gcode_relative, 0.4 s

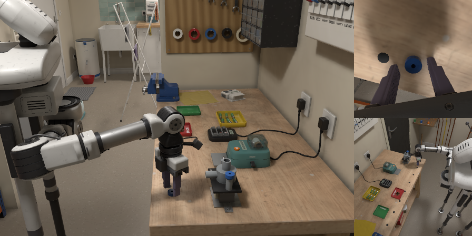R 569 -302 27, 0 0 -100, 39 -92 0, 42. Base. Camera 424 -1111 597, 18 91 -38, 98 -20 -1

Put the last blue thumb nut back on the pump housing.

G91 G1 X-0.1 Y-0.2 Z-8.3 A0.0 B0.0 C2.0 S2.3
